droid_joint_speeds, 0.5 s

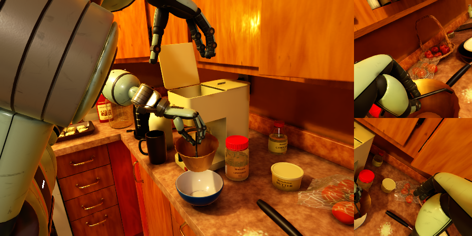R joints 150 23 -94 80 -71 98 -122, 448 -75 507, 0 0 -100, 100 0 0, 96, tips 15 -12 123, 21 106 124, 4 106 125, -13 107 122. L joints -51 133 64 121 68 -37 68, 543 72 228, 22 -31 -93, -85 41 -34, 1, tips 15 -39 123, 21 -55 125, 4 -56 124, -13 -52 121. Torso joints 483. Camera 247 -541 547, 34 88 -33, 92 -39 -8

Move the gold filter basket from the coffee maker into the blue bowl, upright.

[0.00, 0.00, 0.00, 0.01, 0.00, 0.00, 0.01, 0.00, 0.000, 0.000, 0.000, 0.000, 0.000, 0.000, 0.000, 0.000, 0.000, 0.000, 0.000, 0.000, -0.08, 0.01, -0.12, 0.07, -0.34, 0.07, 0.26, 1.00, 0.000, 0.000, 0.000, 0.000, 0.000, 0.000, 0.000, 0.000, 0.000, 0.000, 0.000, 0.000, 0.002]
